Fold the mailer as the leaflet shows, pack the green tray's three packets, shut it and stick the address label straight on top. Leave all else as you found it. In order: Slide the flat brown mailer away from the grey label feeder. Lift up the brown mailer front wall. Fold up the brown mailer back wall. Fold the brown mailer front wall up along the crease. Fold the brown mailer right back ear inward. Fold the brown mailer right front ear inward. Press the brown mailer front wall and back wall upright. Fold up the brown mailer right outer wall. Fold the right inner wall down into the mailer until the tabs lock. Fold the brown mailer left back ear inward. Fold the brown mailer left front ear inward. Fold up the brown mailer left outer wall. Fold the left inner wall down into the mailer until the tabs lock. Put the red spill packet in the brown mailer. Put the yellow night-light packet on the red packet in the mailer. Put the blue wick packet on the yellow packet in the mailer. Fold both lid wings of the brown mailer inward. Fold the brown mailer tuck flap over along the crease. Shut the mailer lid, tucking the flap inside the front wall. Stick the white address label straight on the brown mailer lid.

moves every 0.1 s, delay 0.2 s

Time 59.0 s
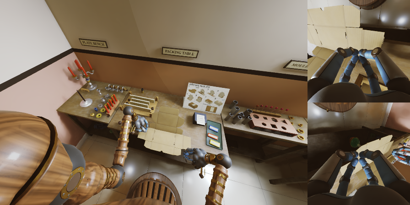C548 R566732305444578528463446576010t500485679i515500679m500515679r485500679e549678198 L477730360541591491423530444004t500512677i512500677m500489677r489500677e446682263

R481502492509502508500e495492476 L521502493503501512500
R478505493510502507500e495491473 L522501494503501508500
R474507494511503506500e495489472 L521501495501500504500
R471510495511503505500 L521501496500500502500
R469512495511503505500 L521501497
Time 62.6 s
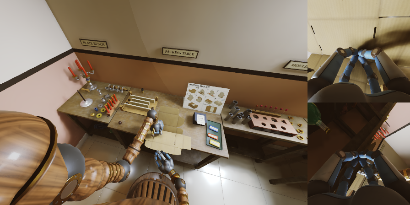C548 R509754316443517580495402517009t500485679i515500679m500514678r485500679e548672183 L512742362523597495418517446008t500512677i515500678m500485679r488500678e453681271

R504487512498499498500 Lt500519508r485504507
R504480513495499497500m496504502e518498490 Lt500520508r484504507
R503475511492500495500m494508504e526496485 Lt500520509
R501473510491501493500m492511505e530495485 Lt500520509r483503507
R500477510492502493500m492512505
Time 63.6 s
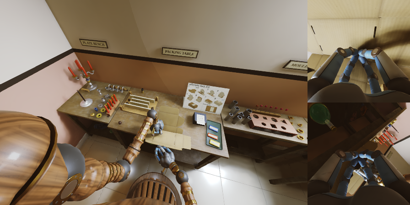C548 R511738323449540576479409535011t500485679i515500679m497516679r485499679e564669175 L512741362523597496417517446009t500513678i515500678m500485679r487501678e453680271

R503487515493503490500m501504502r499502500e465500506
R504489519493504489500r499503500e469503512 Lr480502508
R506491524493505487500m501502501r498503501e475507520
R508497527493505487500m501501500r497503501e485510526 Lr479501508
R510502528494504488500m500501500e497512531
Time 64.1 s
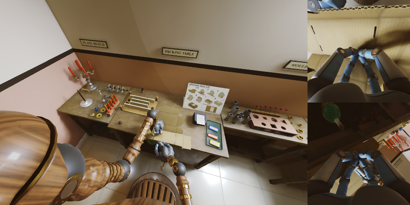C548 R512732330462557572466418547014t500485679i515500679m499518681r487500678e548671180 L512742363523597496418517446009t500513678i515500678m500485679r487501678e453681271

R511508525494503492500m499500500r496502502e508512530 Lt500522509
R510511520495501496500m498499500r495501503e511511526 Lr479501509
R508510513m500497499e508507517 Lr478501509
Rr496499502
R502499496501500501500t500495503
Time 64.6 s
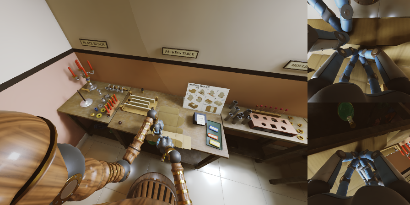C548 R516735341474569568456429556010t500488677i515500679m499518680r487503678e550676192 L512742363523597496418517446009t500513677i515500678m500485679r487501678e453681271

R500490481502499504500m500498499r494497503 Lr477501509
R504489469501498507500t500495503r494497503
R512494463499496510500t500499500r495497502
R521499464497495510500t500501500 Lt500523509r476500509
R527502466495496507500t500501499r498499501 Lr476500510
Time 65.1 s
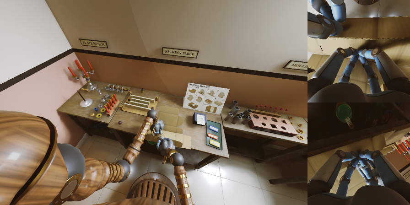C548 R518731332467566568461425554012t500484680i515500679m500515679r484500680e554672180 L512742362523597496418517446009t500513677i515500678m500485679r487501678e453681271

R529504468494497504500t500501499r500499500
R528504468494497503500r502500499 Lr475499510
R520503476495498503500r503501499
R509502489r503501499
Lr474498510
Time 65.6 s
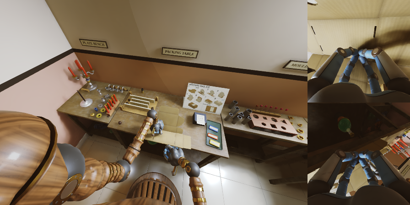C548 R532733314456568559465427558010t500485679i515500679m500515679r483499680e561667170 L512742363523597496418517446010t500513678i515500678m500485679r487501678e453681271

hold
Lt500522509
Lr474497510
Lr473497510
hold
R500501499
Lt500521509r472496510
Lr472496511
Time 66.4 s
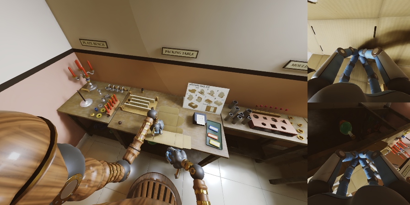C548 R533733313455568558466427559010t500485679i515500679m500515679r485500679e562666170 L512742363523597496418517446010t500513678i515500678m500485679r486501678e453681271

R499500501
R504500500500499500500 L499513495t500525509i504500500m500497500r467496510
R523498498498498501500e504503504 L498504498499499499500t500532508i510500500m500491500r460495509
R542497497496498502500 L499496499499498498500t500539507i515500500m500486500r453496507
R549497496495497503500 L504494491499498495500t500534504i512500501r459498504
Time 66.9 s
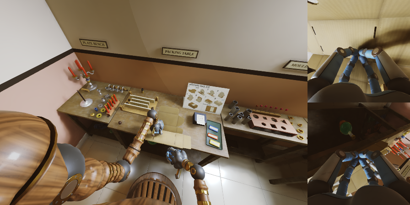C548 R537733312454569557465428560010t500485679i515500679m500515679r485500679e562667170 L512740362524597496418518446021t500522680i518500678m500482678r477498681e453681271

R550497496494497503500 L509494481500499492500t500521501r472500501
R550496495494497502500 L511494475501500490500t500508499r486500499
R548496498495498502500 L511493477501501490500t500490496i496500498m500504498r512501495
R544498509495499504500 L507495486t500469490i481500491m500519491r542502487
R537499523494500505500 L502498495500500498500t500460484i468500481m500532481r556502476
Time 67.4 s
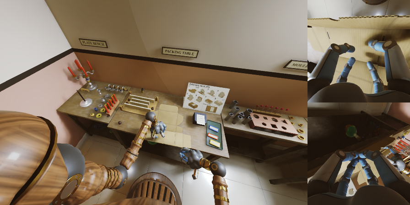C548 R564731310448571547466432565010t500485679i515500679m500515679r485500679e568671178 L517736353536593497421528445060t500550682i529500679m500471678r443498683e449682261

R526500538495501506500 Lt500496500i507500503m500493503r503501499
R516501547495503506500 L499501500500500499500t500506505r489501507
R511502549495503505500 Lt500510505i514498507m501486507r488500507
R509501547496503505500 Lt500491496i489500494m500511494r514500494
R509502546496504505500 L499499499t500500501i503500501m500496501r500500501
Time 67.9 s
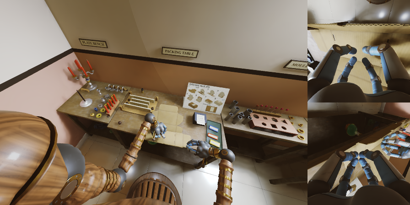C548 R577731330441569542476435572010t500485679i515500679m500515679r485500679e569680208 L518736352538593497422530445037t500530678i526500678m500474677r469500678e449682259

R508503544496504505500 L500501499t500499500i499500500m500500501r501500500
R504505540497503505500 L502506499t500505503i510500505m500490505r493500505
R501507537499502504500 L503510498r497500502
R500509534499503503500 L504511498
R499510533499503503500 L505512498
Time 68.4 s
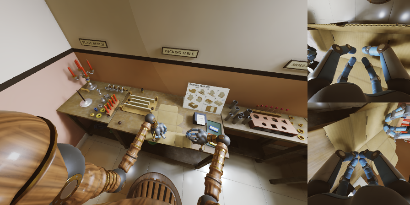C549 R579734353435564541486437577010t500485679i515500679m500515679r485500679e568681237 L519738351538593497422530445037t500529678i527500679m500472678r471500678e449682259

R498510532500502504500 L505512498i501500500m500499500
R497509531500502504500 L505513498t500504502
R492508524499502502500 Lt500507504
R485506517 L502511498t500509505r497503502
R479504512 Lt500511506r496504503
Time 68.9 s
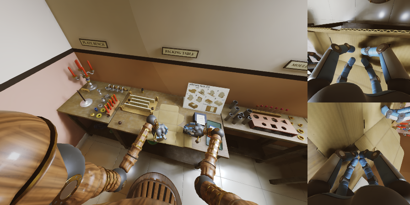C548 R578739371432560543494438578010t500485679i512500677m500515679r485500679e569678255 L521741352537593498422530445033t500523675i529500679m500471679r473497677e449682260

R478502508i508500504 Lt500513507r496505503
R484501503500500500500i513499507 Lt500515508r494504504
Ri515498508 Lt500516508r493503504
Ri517497509m501498499 Lt500518508r492502504
Rt500498502i519497510 Lt500519508r491501505
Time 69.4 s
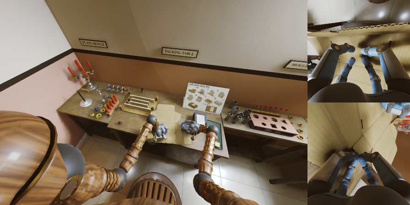C548 R572740375433560544495438578011t500486678i505502673m499517680r485500679e568678256 L521741352536593498422529445033t500523676i529500679m500471679r475501677e449682260

R494501497i521496511 Lt500520509r490501505
R500500494i523496511 Lt500521509r489500505
R506499492498499499500i525496511 Lt500522509r488499505
R508499494494500493500i514498506 Lt500523509r487499505
R508498497490501488500t500500499i494501497 Lt500524509r486499505
R507498499489502486500i488502495 Lt500526509r485498505
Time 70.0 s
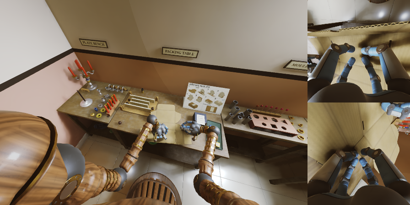C548 R575740373436565541492441580011t500485680i527498684m500515679r485500679e568678256 L522741352537593498422530445034t500524676i529500679m500471679r475502678e450682261

R505499500489501486500 L499511497t500527509r485498505
R503503499491501489500i495501498 L498508497r484498505
R502506496494501492500 L497505496499501499500t500527509
R499503487497502496500 L495505493499503499500
R497501478499504499500 L493507491499505499500t500525508
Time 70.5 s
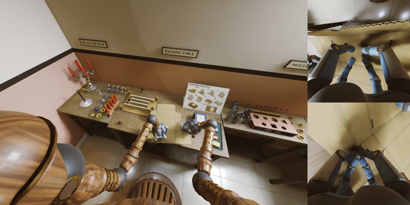C548 R578741372453583530483458589009t500487678i516500679m500515679r485500679e566678256 L521740352537593498421530446038t500528678i529500679m500471679r468499679e449682260

R496501473500506500500 L491507490499507500500r492501503
R496500473500507500500t500498502 L492508491500507500500t500522507r494502503
R496500475500508500500t500497502 L493509492500507499500r496502502
R496500478500507501500 L494510493499506499500t500519506r498502501
R497495486500504501500t500496502 L497514494t500518506r499502501
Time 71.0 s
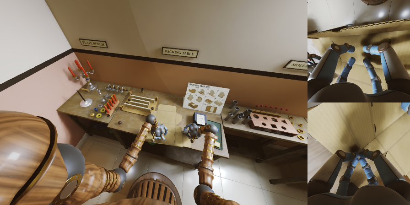C548 R577741360458584534493460591008t500488678i515500679m500515679r485500679e567681239 L519739349537593494416530456042t500532679i529500679m500471679r464499681e449682260

R499489496t500495503 L499517495499501500500t500517506r501503500
R500487501t500497501 L500518496t500517506r502503500
R500487502t500501500 L500517496t500517507r502505500
Rt500502499 Lt500517507r503506500
R500498500
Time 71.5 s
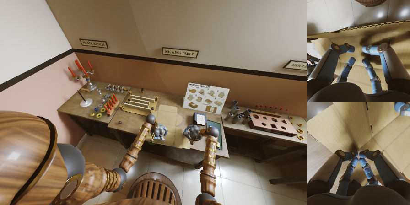C548 R577736357459584536497459591012t500483680i515500679m500515679r485500679e567682236 L518740349535593492414529458039t500529678i529500679m500471679r467497680e449682261

Lr501507500
Lr500506500
hold
Lt500519507
R499491500 L499513498
R499479501 L496510498
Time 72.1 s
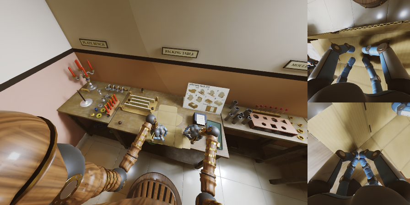C548 R577736357459584536497459591010t500485679i515500679m500515679r485500679e567682236 L518740349535593491414528458038t500527677i529500679m500471679r471501679e450682261

R501472508501501502500 L491509500
R502471517502502505500 L486509501500501498500
R502471524503502507500 L483509502r498503501
R501473527503502508500 L482509502
R502474528504503508500 L484511501500501499500r497502501
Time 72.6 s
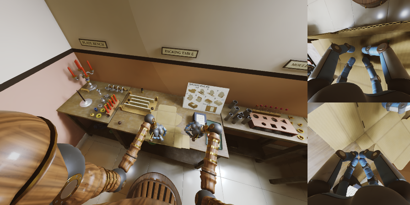C548 R577723362455581538501458591010t500485679i515500679m500515679r485500679e566681243 L514740349536593491414529459037t500527677i529500679m500471679r471501679e448682260

R502474528504503508500 L489513499
R502480520503502506500 L493514498t500521508
R500491509501501503500 L494514498
R499499501 Lt500523509
Lt500525509r496505502
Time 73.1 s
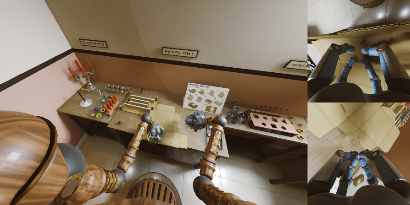C548 R578711375447572544510454588010t500485679i515500679m500515679r485500679e567679254 L510741350537593491414530460035t500524676i529500679m500471679r471499678e448682259

hold
Lt500526509r496506503
Lt500527509
R498499501 Lt500528509r495507503
Lt500528509
R498499500 Lt500529509r494507503
Lt500529509r494508503
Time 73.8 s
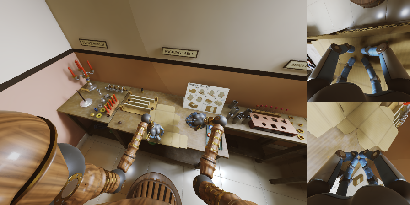C548 R578711376447572544511454588010t500485679i515500679m500515679r485500679e567679254 L510741350537593491414530460035t500525676i529500679m500471679r472499678e448682259

Lt500530509r493508503
Rt500490499
hold
Rt500485503 Lt500530510
Rt500473508 Lr492507504
Rt500473507 Lt500531510
Rt500472504
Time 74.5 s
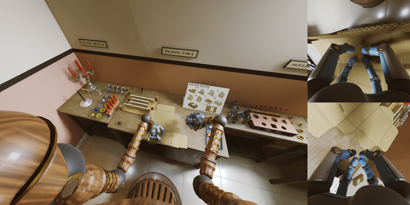C548 R578711376447572544511454588025t500470681i515500679m500515679r485500679e567679254 L510741350537593491414531460036t500526676i529500679m500471679r472500678e448682259

Rt500472502 Lr491508504
Rt500471500
Rt500471497 Lt500531510
Rt500472495 Lr490507504
Rt500472492 Lt500532510
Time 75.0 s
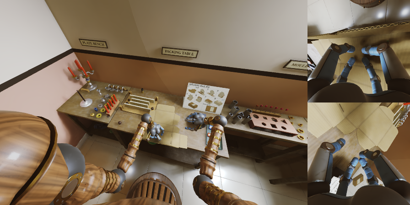C548 R578711376447572544511454588074t500422687i515500679m500515679r485500679e567679254 L510740350537593491414531460036t500526676i529500679m500471679r472500678e448682259

Rt500473490
Rt500473488 Lr489507504
R499500504t500474486
R503500520501502503500t500476484e497494521 L495514498
R507500537501505505500t500478483 L496514498r488507504
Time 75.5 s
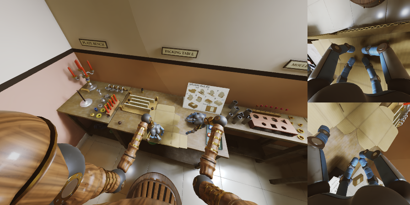C548 R578711376447572544511454588120t500375672i515500679m500515679r485500679e567678255 L510740350537593491414531460036t500526677i529500679m500471679r472500678e448682259

R508501544500506506500t500486488 Lt500532510
R510501543500506505500t500494494 L497514498
R510500542501506505500t500500499 Lr487506504
R509501542501506505500t500500499 L497514498t500532509
R508503541500506506500t500499499 L497515498
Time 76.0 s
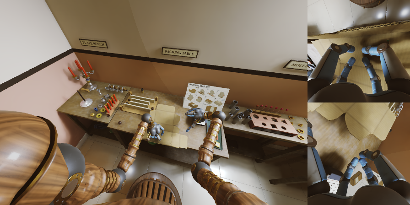C548 R582711396443566549522455586145t500350653i515500679m500515679r485500679e567671275 L511740350536593491413530460037t500527677i529500679m500471679r471501679e448682260

R507507538499507507500
R505513531498507509500 Lr488504504
R500518524497506510500 Lt500530509r487503504
R491518519497505509500
R482515515496505508500 Lr487502505
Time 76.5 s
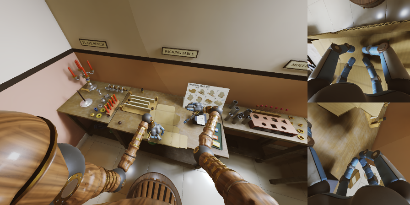C548 R585715417439557555538461584145t500350653i515500679m500515679r485500679e573660292 L511740350536593491413529460038t500528677i529500679m500471679r471502678e448682260

R475511510496504506500
R470507504496503505500 Lt500529509r488501505
R469503494495503505500
R470501485494502505500
R473501479493501505500 Lr487500505
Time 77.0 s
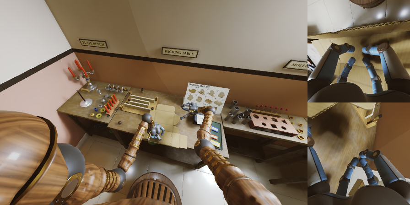C548 R573721422435553555549474583145t500350653i515500679m500515679r485500679e569659294 L511740350536593491413529459038t500528677i529500679m500471679r470502678e448682260

R476504476493501504500 Lt500529509
R479508474493499502500 Lt500528509
R482511475494497500500t500499499 Lr487499505
R484513477495496498500t500495496
R486512482496495498500t500495495 Lr487499505
